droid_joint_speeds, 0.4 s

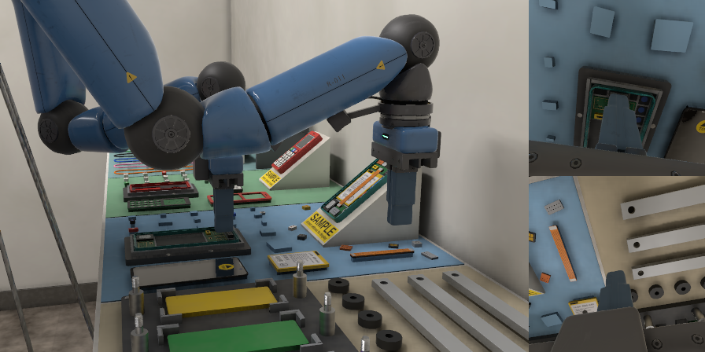R joints -2 25 89 0 -114 2, 569 -199 89, 0 0 -100, 0 -100 0, 0. L joints -36 1 111 0 -111 -143, 363 11 28, 0 0 -100, 1 -100 0, 0. Torso joints 699. Base. Camera 224 -891 314, 22 95 -22, 97 -23 0

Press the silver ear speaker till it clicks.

[0.00, 0.00, 0.00, 0.00, 0.00, 0.00, 1.00, 0.00, 0.00, -0.02, 0.00, 0.02, 0.00, 1.00, 0.000, 0.000, 0.000, 0.000]
